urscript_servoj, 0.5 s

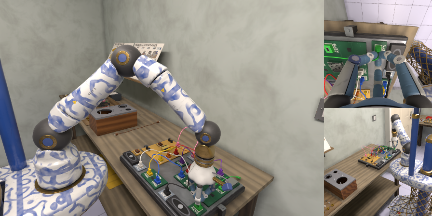R joints 24 41 -25 97 23 48 147, 423 -325 92, 0 2 -100, -89 45 1, 2, tips 0 -10 146, 9 5 147, -6 3 146. Torso joints 563. Base. Camera 17 -637 588, 57 75 -33, 80 -60 2
servoj([0.4184, 0.7091, -0.4412, 1.6930, 0.4057, 0.8461, 2.5659])
rq_move(252)
set_thumb([0.000, -0.010, 0.146])
set_index([0.009, 0.005, 0.147])
set_middle([-0.006, 0.003, 0.146])
set_torso([0.563])
set_base([0.000, 0.000, 0.0000])

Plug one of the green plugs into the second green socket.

rq_move(237)
set_thumb([0.000, -0.012, 0.147])
set_index([0.014, 0.007, 0.147])
set_middle([-0.010, 0.006, 0.146])
set_base([0.000, 0.000, 0.0002])
